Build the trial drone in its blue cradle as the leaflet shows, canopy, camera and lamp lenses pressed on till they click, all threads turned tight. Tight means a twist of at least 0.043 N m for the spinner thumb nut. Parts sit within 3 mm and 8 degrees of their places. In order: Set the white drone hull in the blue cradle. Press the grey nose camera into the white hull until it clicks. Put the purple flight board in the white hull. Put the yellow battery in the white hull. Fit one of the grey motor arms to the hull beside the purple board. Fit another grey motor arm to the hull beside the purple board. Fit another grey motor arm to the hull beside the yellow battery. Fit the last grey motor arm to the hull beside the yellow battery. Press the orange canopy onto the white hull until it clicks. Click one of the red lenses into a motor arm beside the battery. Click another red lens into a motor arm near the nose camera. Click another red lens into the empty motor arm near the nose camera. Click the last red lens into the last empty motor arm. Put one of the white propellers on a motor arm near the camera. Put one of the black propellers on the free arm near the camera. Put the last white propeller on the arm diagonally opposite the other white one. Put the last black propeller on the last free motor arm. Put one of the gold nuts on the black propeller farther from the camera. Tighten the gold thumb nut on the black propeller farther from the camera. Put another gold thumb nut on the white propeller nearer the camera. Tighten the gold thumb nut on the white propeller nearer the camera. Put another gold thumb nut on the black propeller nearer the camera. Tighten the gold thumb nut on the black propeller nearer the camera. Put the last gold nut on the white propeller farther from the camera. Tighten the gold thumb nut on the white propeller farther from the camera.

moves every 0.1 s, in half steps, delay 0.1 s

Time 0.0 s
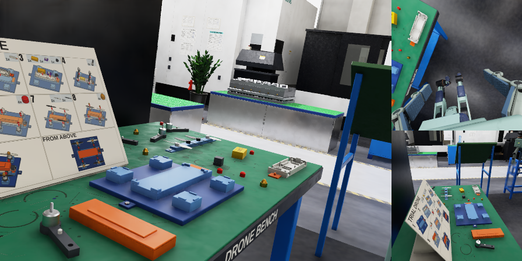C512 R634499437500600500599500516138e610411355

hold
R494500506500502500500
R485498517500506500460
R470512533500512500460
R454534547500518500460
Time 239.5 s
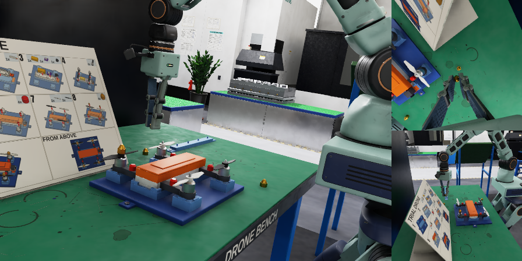C512 R482547482500600502429499571014e548426449

R526480426500432498500
R526482426500434498500
R521486436498444498500
R517494449498454498500
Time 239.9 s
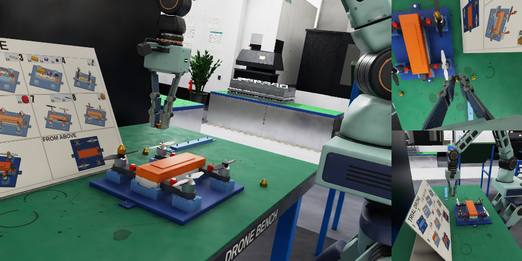C512 R488543466500600502404499527014e556420446

R513504462498466500500e510494488
R507514477500478500500
R505520489
R500520498500498500500
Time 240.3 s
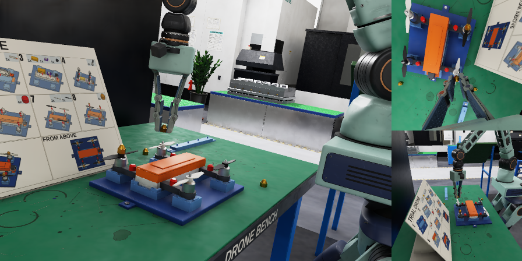C512 R490544459500600501400500504014e557420444

R500512500
hold
R500500500
hold
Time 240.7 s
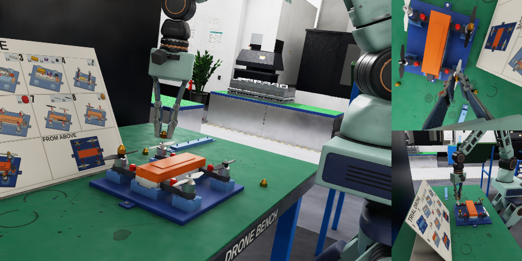C512 R490546459500600501400499504014e556420444

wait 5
R500502500
R500508500
R502512500
R502512502
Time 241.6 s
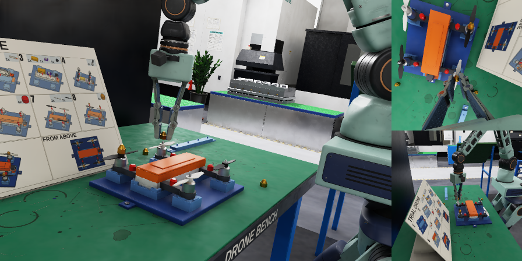C512 R490548459500600501400500504014e555421444

R500510500
R500510500
R500510500
R500500500
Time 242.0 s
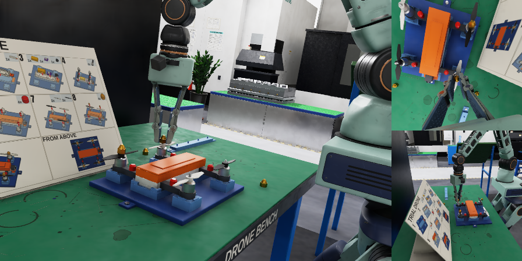C512 R490549459499600501400499504014e554421444

hold
hold
hold
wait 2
R500500500498542500500
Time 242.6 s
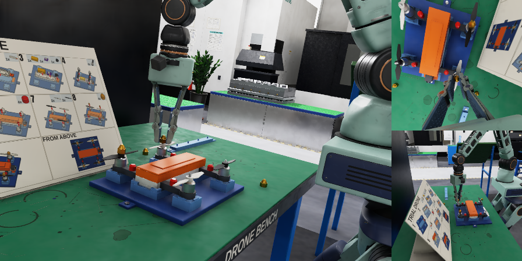C512 R490549459500600501400499504014e554421444

R500500500498584500500
R500500500500604500500
R500502500500610500500
R500502500500612502500
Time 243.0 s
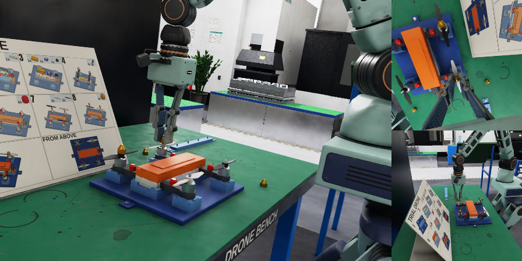C512 R490549459499600501429499570014e554422440

R500502500500612502500e495504462
R500502500500612500500
R498502500500614500500
R500502500500612500500
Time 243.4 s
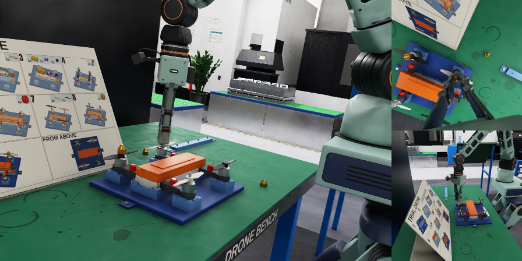C512 R490549459499600501507499600014e552423433

R500502500500614500500
R500502500500612500500
R500502500502612502500e492514459
R500502500502612502500
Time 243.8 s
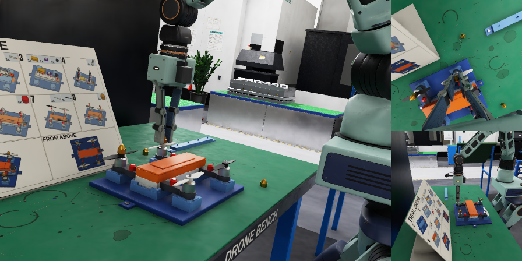C512 R490549459500600502581499559014e551425425

R500502500500614502500
R500502500500614500500
R500502500500612500500e488522455
R500502500500614502500
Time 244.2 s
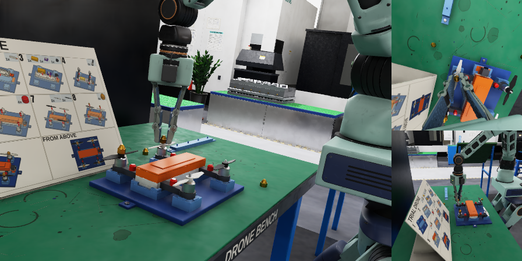C512 R490549459500600501597500475014e548429416

R500502500500610502500
R500502500500606500500
R500502500500594500510
R500502500502556500508e494518475
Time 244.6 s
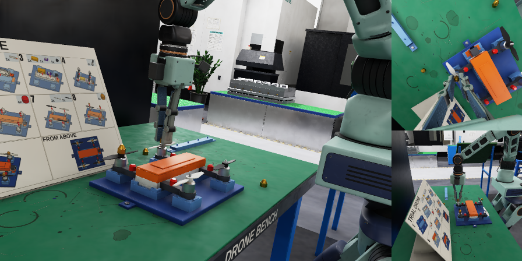C512 R490549459500600501550501414016e546434409

R500502500502518500500
hold
hold
hold
R500500500500458500500
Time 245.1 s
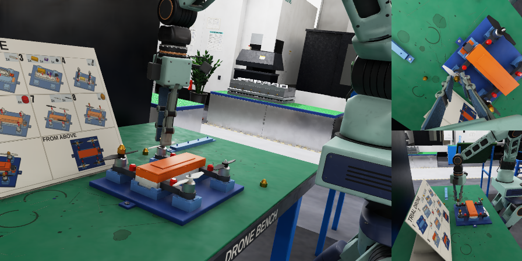C512 R490550459500600502543501410023e546435407

R500500500500414500500
R502498500500394498500e509474535
R500498500500388498500
R498500500500384498500
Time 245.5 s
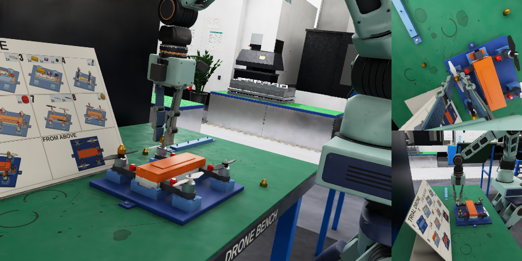C512 R490550459500600502588501453023e548430415

R500500502500384498500
R500500500498384500500e512482539
R502500500498384500500
R500500500500384498500
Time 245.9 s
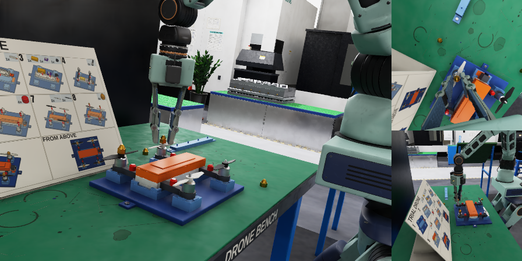C512 R490550459499600502592500540023e550425424

R498498500502384498500
R498498500500382500500
R502500500500384498500
R500500500500384498500e506494529
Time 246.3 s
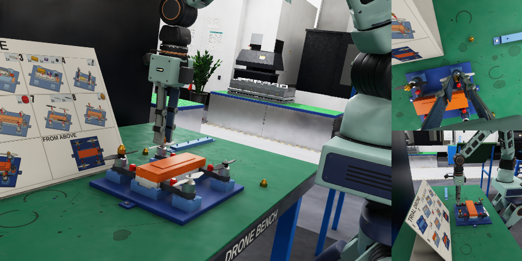C512 R490550459499600502526499597023e552423432

R500500498500384500500
R500500500500384500500
R500500502500384498500
R500500500500384498500
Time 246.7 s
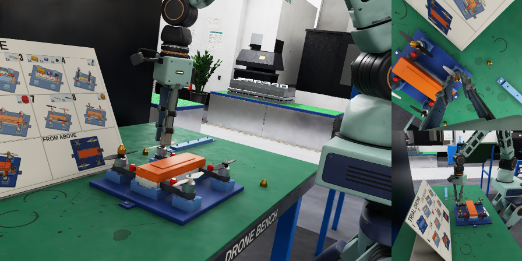C512 R490550459499600501441498581023e553422439

R500500500500384498500e504498526
R500500500500384500500
R500500498500384500500
R500498500500382498500
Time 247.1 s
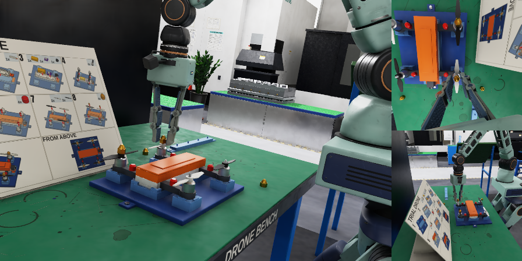C512 R490550459499600501400499505023e555421446

R500500500500384498500
R500502500500392500500e503500522
R502500500500404500488
R502498500500442500500
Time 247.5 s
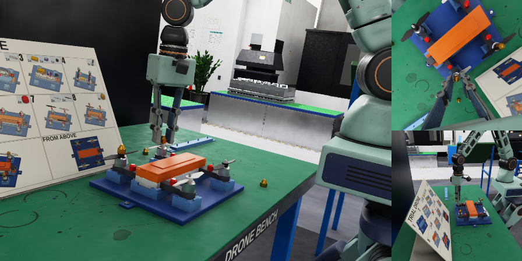C512 R490550459500600501431500428022e555422451

R500500502500482500500
hold
R500500500500500500500
hold
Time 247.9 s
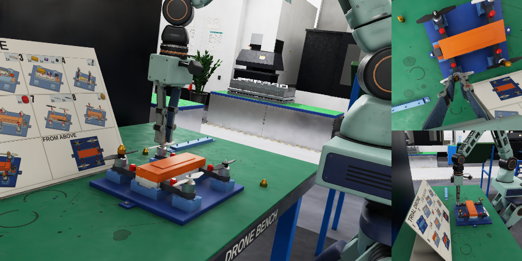C512 R490550459500600501444501417014e555422452

hold
R500500500500542500500
R500500500500586500500
R500502498500606500500
R500502500500612500500
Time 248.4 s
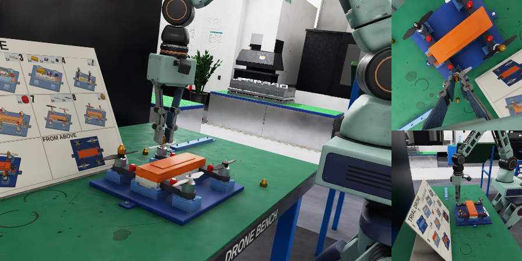C512 R490550459500600501409500457014e555421449

R500502500500616500500
R500502500500618502500e495500464
R500502500500616502500
R500502500500616500500
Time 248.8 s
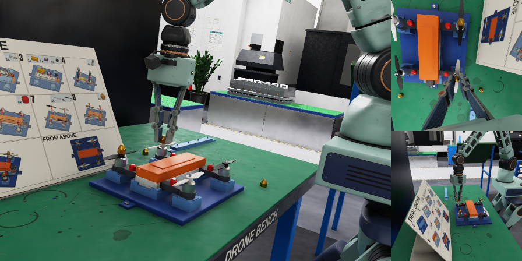C512 R490550459499600501410499544014e554421442

R500502500500616500500
R500502500500618502500
R500502500500616502500e493506465
R500502500500618500500
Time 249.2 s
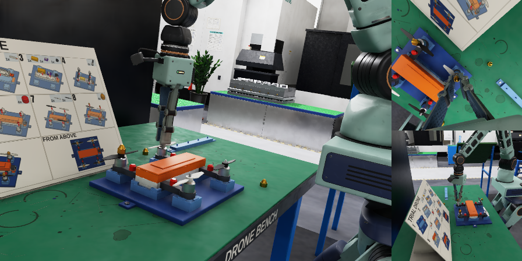C512 R490550459499600501478499597014e553422435

R500502500500616500500
R500502500500618500500
R500502500500616502500e490512461
R500502500500616502500
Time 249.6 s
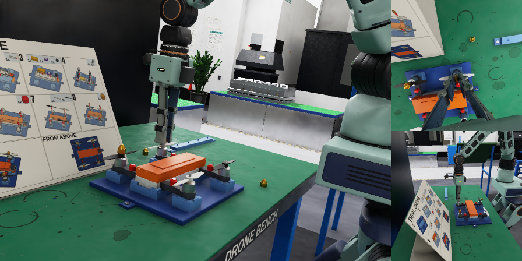C512 R490550459499600501563499578014e551424427

R500502498500616500500
R500502500500616500500
R500502500500616502500e490520457
R500502500500616502500
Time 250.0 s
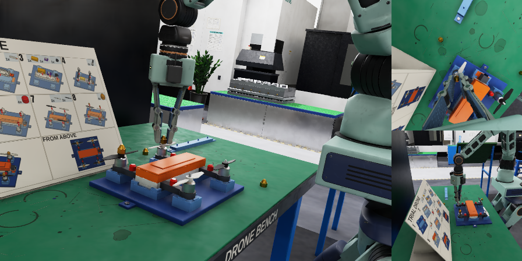C512 R490550459500600501600500501014e549428419

R500502500500618500500
R500502500500614500500
R500502500502606502500
R500502500502594502510e490528461
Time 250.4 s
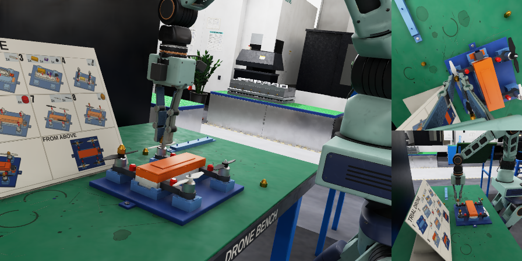C512 R490550459500600501565501424014e547433410

R500502500500556500508
R500502500500518500500
hold
R500500500500500500500
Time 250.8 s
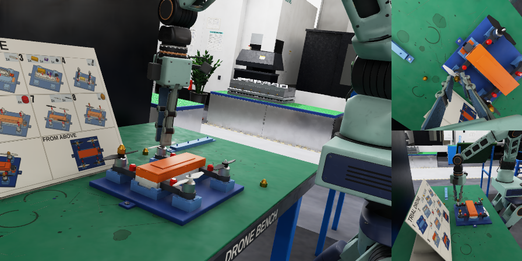C512 R490550459500600501543501410023e546435407

hold
R500500500
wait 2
R500500500500458500500
R500500500500414500500
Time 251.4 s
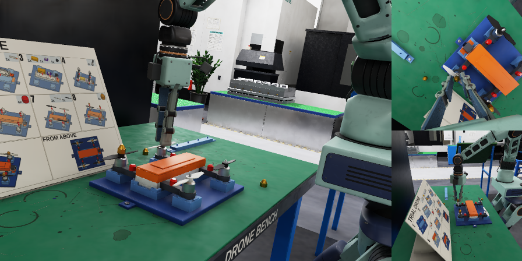C512 R490550459500600501547501412023e546434408

R500500500500394498500
R500500500500386498500
R500498500500384500500e511478537
R500498500500384500500
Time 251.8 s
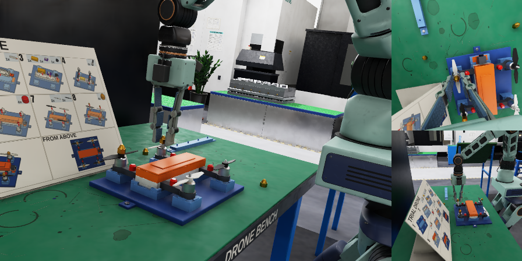C512 R490550459500600502597500474023e549429417

R500500500500384498500
R500500502500382498500
R500500500500384500500
R500500500500384500500
